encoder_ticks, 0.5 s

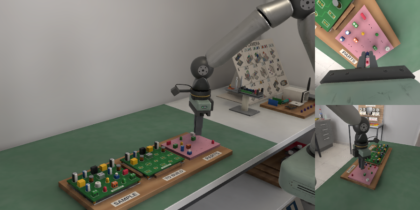R joints -38 22 4 111 -2 47 -11, 389 310 927, 0 0 -100, 81 -58 0, 10. Torso joints 478. Camera -306 1200 1397, 67 -67 -32, -70 -72 3
1611,2298,2092,3308,2025,2588,1922,10,478

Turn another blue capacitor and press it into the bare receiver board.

1419,2392,1926,3154,2128,2652,2657,0,477
